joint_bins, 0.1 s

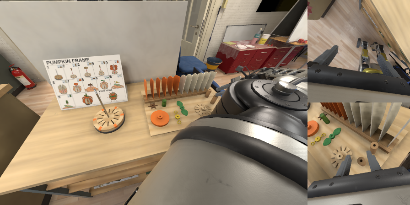R joints 91 125 -118 62 -27 66 -103, 129 -686 109, 68 18 -71, 27 -96 1, 44. L joints 108 71 -78 134 -65 106 -112, 280 249 302, 0 0 -100, 0 -100 0, 110. Torso joints 450. Base. Head -48 45. Camera 95 -60 505, 47 -52 -71, -74 -67 0

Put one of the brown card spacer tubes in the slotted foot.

129 128 127 128 129 127 129 101 128 128 128 128 128 128 128 255 128 128 128 128 128 128
